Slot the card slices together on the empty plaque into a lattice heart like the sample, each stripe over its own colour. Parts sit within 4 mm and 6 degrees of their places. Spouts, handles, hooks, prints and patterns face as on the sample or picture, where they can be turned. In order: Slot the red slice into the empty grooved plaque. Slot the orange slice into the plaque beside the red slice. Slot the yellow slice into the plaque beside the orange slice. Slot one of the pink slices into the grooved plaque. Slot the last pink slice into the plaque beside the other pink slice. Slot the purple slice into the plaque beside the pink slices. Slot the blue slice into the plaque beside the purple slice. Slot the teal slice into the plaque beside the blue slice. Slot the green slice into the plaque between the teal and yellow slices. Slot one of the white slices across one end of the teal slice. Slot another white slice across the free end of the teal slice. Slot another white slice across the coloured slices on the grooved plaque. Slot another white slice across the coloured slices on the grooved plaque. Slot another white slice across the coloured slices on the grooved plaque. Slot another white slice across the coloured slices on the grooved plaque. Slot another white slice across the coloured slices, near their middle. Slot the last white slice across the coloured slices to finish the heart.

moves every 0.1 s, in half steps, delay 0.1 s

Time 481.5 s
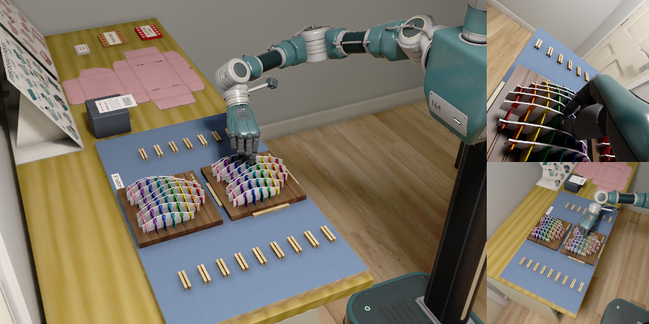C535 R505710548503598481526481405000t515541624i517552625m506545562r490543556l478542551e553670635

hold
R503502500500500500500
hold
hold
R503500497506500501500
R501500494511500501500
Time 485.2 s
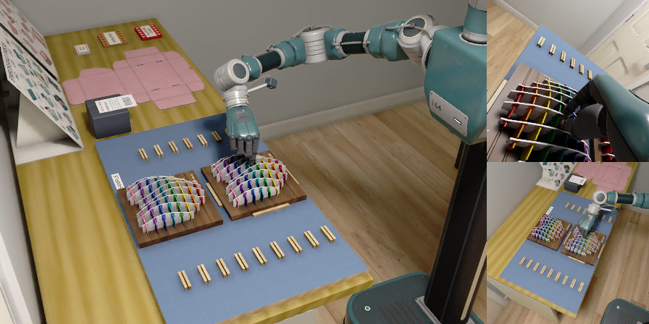C535 R505711548504599485527484405000t516541624i517552625m506545562r490543556l478542551e552670634

R504502499
R506502501
R503504500
hold
R502506499
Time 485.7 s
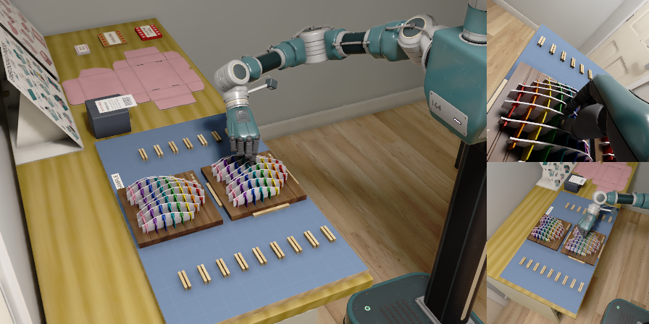C535 R505711548503599485527484405000t515541624i517552625m506545562r490543556l478542551e552670634

hold
R503498500
R503498500
hold
hold
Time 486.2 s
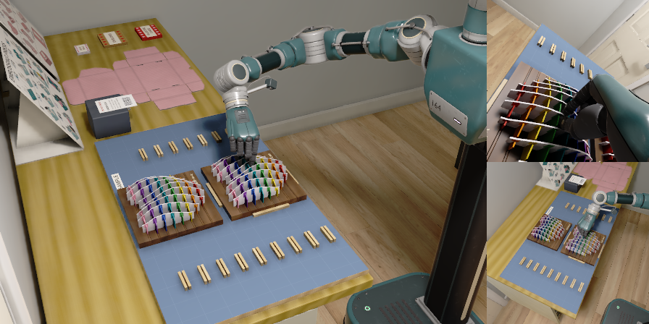C535 R505711548504599485527484405000t515541624i517552625m506545562r490543556l478542551e552670634

hold
hold
R503500500
hold
R501498502500498503500
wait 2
R502500499
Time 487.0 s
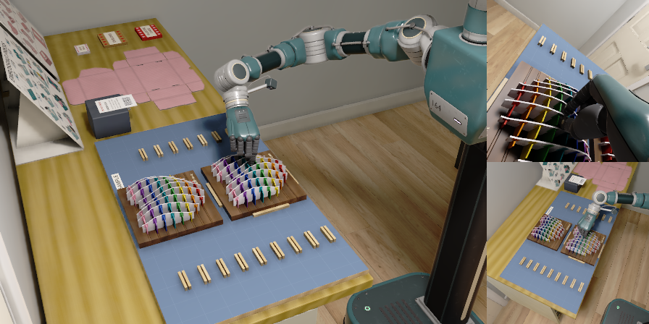C535 R505711548503599484528484405000t516541624i517553626m506545562r490543556l478542551e552670634

R502502499
hold
R502504499t503515494
hold
R503506500
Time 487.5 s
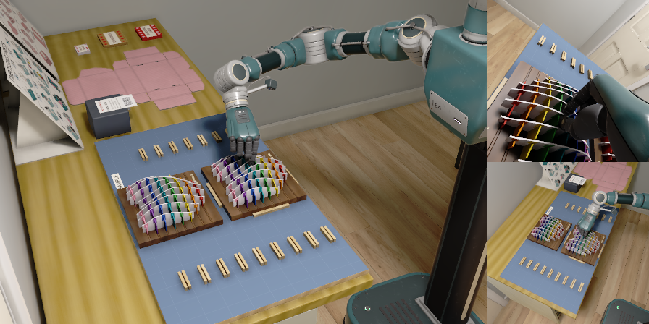C535 R505711548503599484528484405000t515541624i517553625m506545562r490543556l478542551e552670634

hold
R504506502
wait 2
R502500499
hold
R502500499
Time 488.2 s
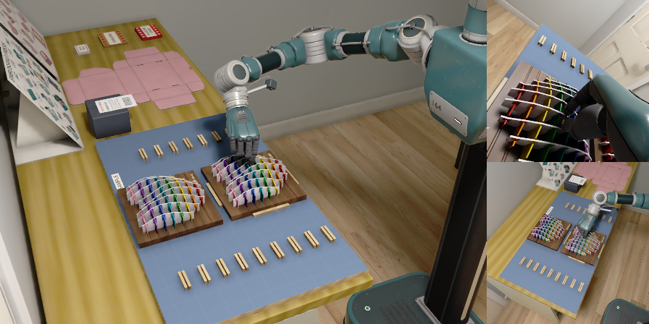C535 R505711548503599484528484405000t515542624i517553626m506545562r490543556l478542551e552671634

hold
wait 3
R502500499498498501500
R500500497
hold
R500500497
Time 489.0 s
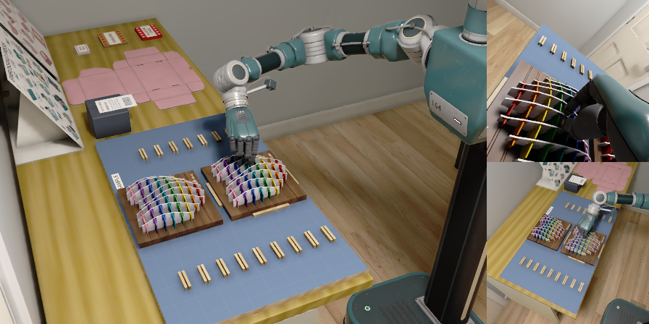C535 R505711548502599484528484406000t515542624i517553626m506545562r490543556l478542551e552671634

R500502497
hold
R502504499
hold
hold
R503502497
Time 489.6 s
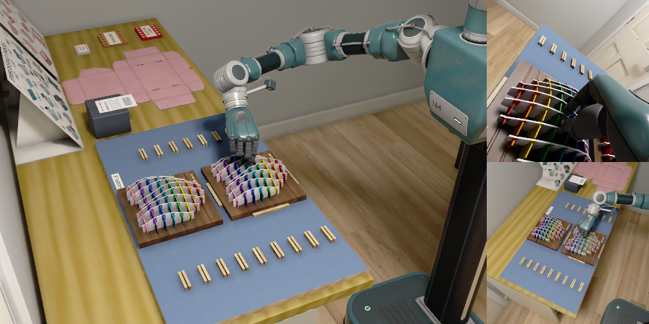C535 R504712548502599484529484406000t516542624i517553626m506545562r490543556l478542551e552671634

R504498499
R506498501
R506498501498496501500
R506500501
R504502499497498500500
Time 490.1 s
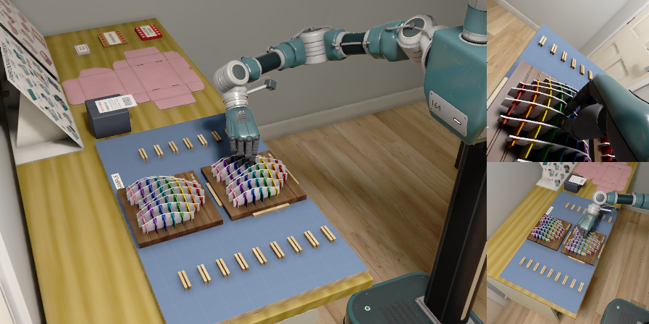C535 R505711548502599483529484406000t515542624i517553626m506545562r490543556l478542551e552671634

R504502499500504500500
R506502498504506502500
hold
R502504499500500500500
R502504499
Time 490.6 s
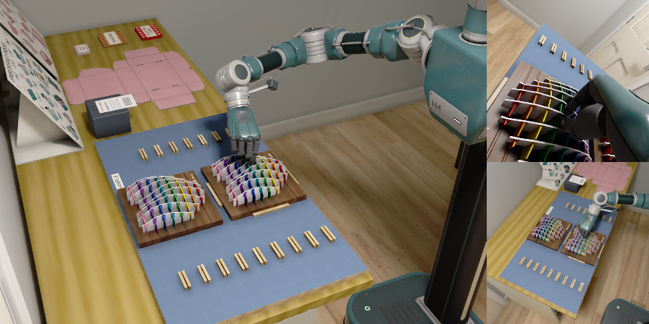C535 R505711548501599484528484405000t515542624i517553626m506545562r490543556l478542551e552670635

Ri503482492
hold
hold
hold
R503502500t502512496i501485494
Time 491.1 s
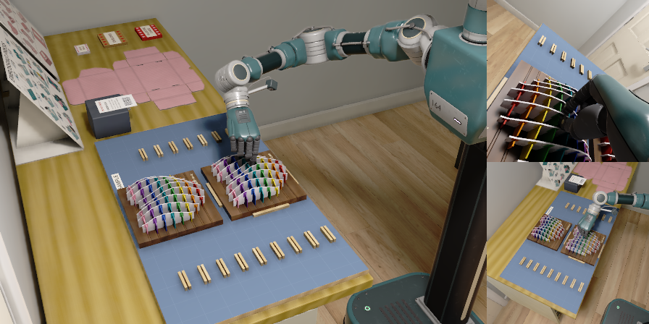C535 R505711548502599483528484405000t516542624i518552626m506545562r490543556l478542551e552671635

R502498499t502511496i500487494
Rt502509497i500488495
hold
Rt503509497i502490496
Rt502508497
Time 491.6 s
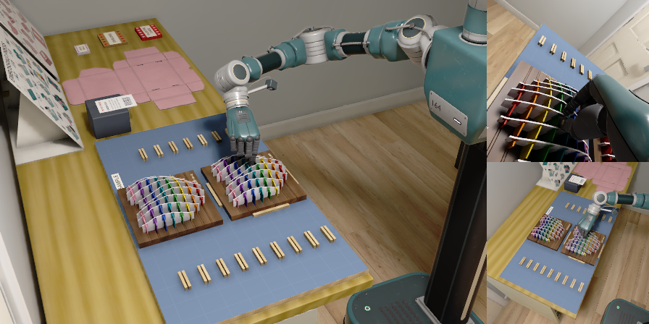C535 R505711548502599484528484405000t515541624i517553625m506545562r490543556l478542551e552671634

hold
Rt501505498i500494498
Rt500501500i500499500
R503496500t500499500i500501500
Ri500501500
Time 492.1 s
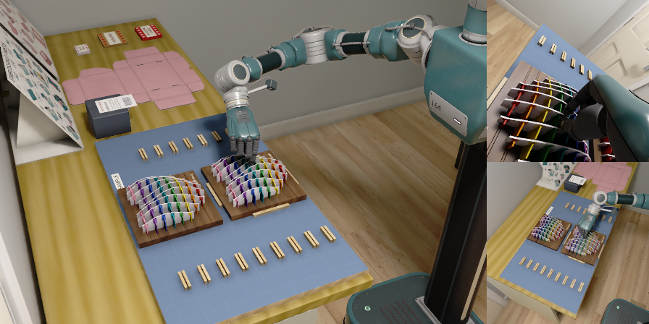C535 R505711548502599484528484405000t515540624i516553626m506545562r490543556l478542551e552671634

Rt500498500i500502500
R503498497t501498500i500502500
Rt501497500i500503500
Rm500500501r500500501
R502498499t500498500m500500502r500499502l501498502
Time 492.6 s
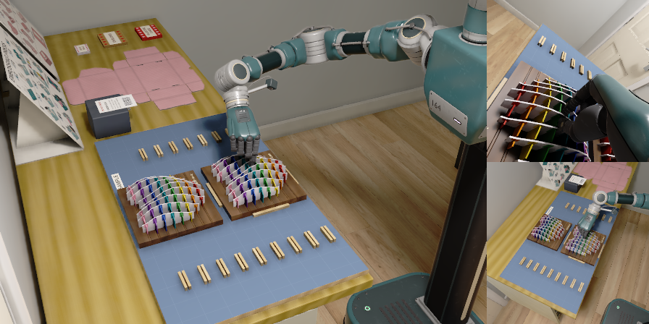C535 R505711548502599484528484405000t516537624i517556626m506545562r490543556l478542551e552671635

hold
R502498499m500500502r500499502l500499502
Rm500500502r500500502
R503494497
R504488499t499499501m500499501r500500501l500500501
R503476500m500499503r500499501l501500502
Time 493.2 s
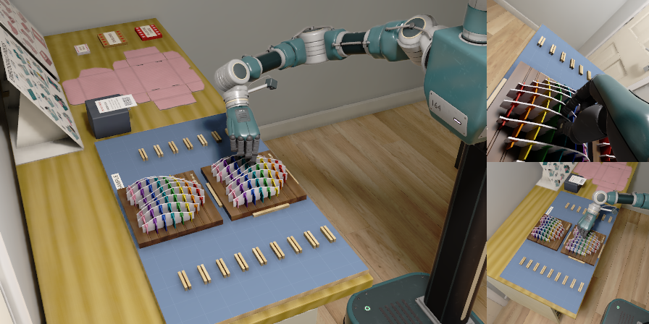C535 R505710548502599484528484405001t516536624i517558626m506545566r490542559l478540554e552671634

R506458501502500499500i499501500m500499505r500500502l500500503
R515452503502498499500m500500505r499500503l500500503
R536474512504498499500m500500505r499500503l500500503
R549500520506498498500m500500502r500500502
R546516519505498496500m500500502r500500502
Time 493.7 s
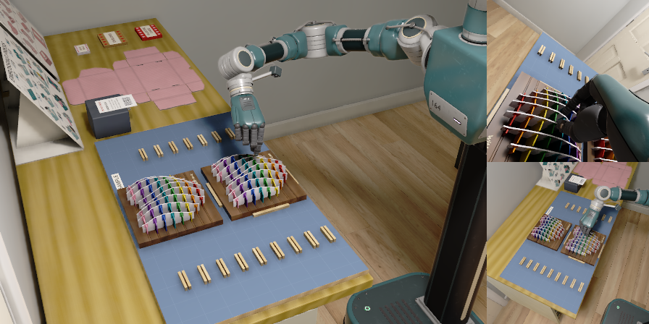C535 R509703550502599486529486405001t515535625i516559626m506544572r490541563l478540558e553667637

R533520512503498497500m500500502r500500502l501500501
R517512505
Rr500499501
Rr500499501l500499501
hold
R502502499
R502512499
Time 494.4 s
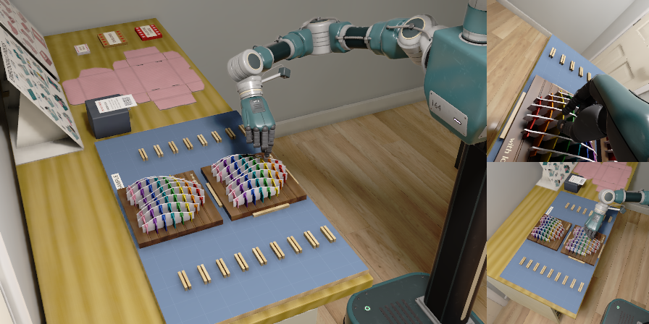C535 R515706553504599488530487405001t515535625i516559626m506544574r490540566l479539560e556666641

R504522499
R504524499
R503520497t500506500i501495500
R502514499t500507500i501494500
R503510500i501494500
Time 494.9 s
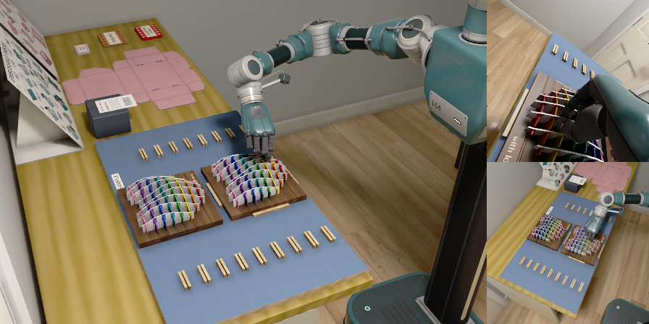C535 R515711552504599488530487405000t515536625i516558626m506544574r490540566l478539560e557668640

R503506500t500504499i500496499
Rt501508497i501492497m500500498r500500499l501501499
Rt501513495i502487495m500500497r500500497l501500497
Rt501514494i502486494m500500497
Rt501513495m500500497r500500497l501500497
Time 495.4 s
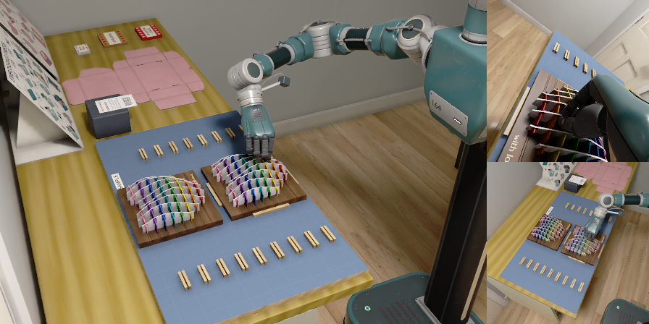C535 R515712553504599488530487405000t515541625i516554626m507544573r490540565l479539559e557668640

Rm500500497r500500497l501501497
Rm500500497
R502498499500500497500m500500497r500500497l500500498
R502500499499500496500m500500497r500501497l500500498
R502502499499500496500
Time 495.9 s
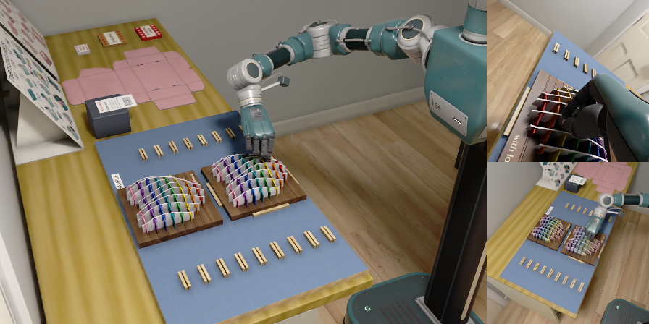C535 R515712553505599488529487405000t515542624i516553625m507544568r490540560l479540554e557668640

R503502500m500500497r500501498l500501498
R503502500
R502504499499500498500
R502504499m500501498r500501499l500501499
R502504499502500499500
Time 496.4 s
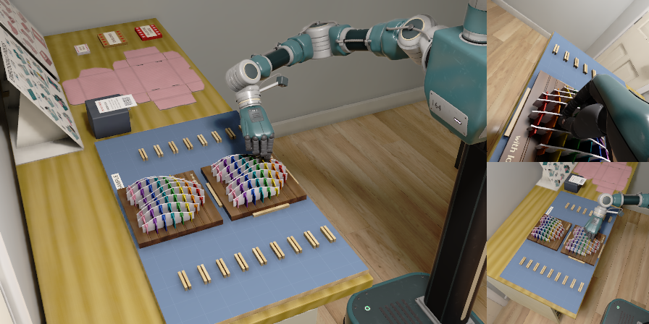C535 R515713553508599486529485406000t515542624i516553625m507544564r490541557l478541552e557669640

R502498499
R502498499r499501499
hold
R502500499498500501500
hold
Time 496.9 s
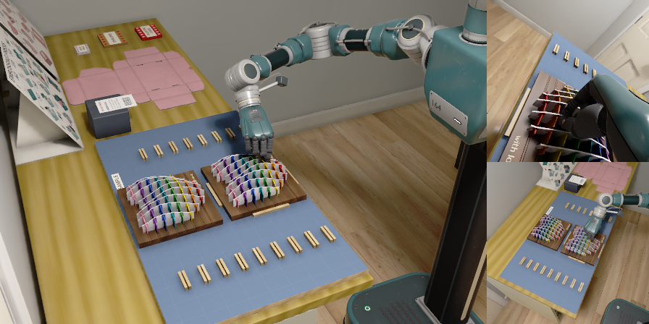C535 R515713553508599487529485405000t515542624i516553625m507545563r490543556l478541551e556669640

hold
R503500497503502500500
R504500499
R504500499504502502500
R505500496506502501500
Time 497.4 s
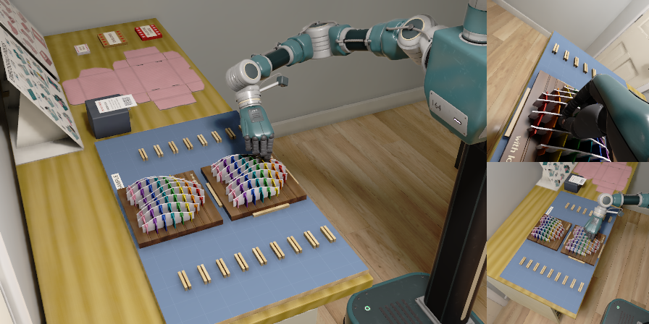C535 R515713553507599488528486405000t515542624i516553625m507545563r490543556l478541551e557669640

hold
R500500497
R499502498496498498500
R498502501492496496500
hold
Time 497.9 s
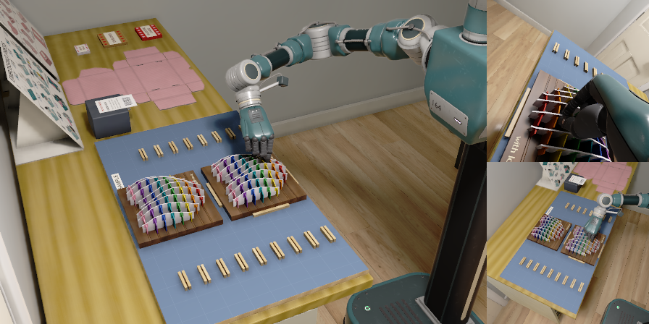C535 R515713553508599488528486405000t515542624i516553625m507545563r490543556l478541551e556669639

R502502499500500500500
hold
R503502500
hold
hold
